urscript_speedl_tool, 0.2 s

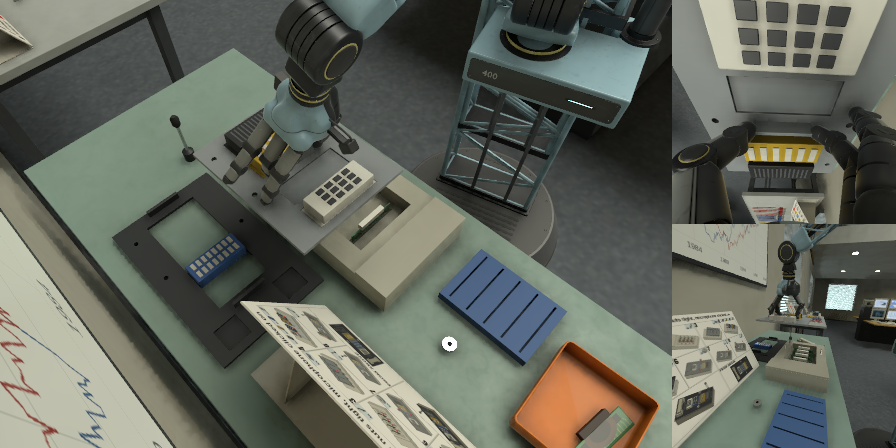R -88 637 568, -20 96 19, -71 -1 -70, 72, tips 0 -49 175, 30 93 177, 0 46 178, -30 122 159. Base. Camera 899, -2 84 55, 100 3 0

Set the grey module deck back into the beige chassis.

speedl(in_tool([0.061, -0.217, 0.105, -0.03, -0.05, -0.01]), a=5)
rq_move(158)
set_thumb([0.000, 0.000, 0.000])
set_index([0.000, 0.000, 0.000])
set_middle([0.000, 0.000, 0.000])
set_ring([0.000, 0.000, 0.000])
set_base([0.000, 0.000, 0.00])
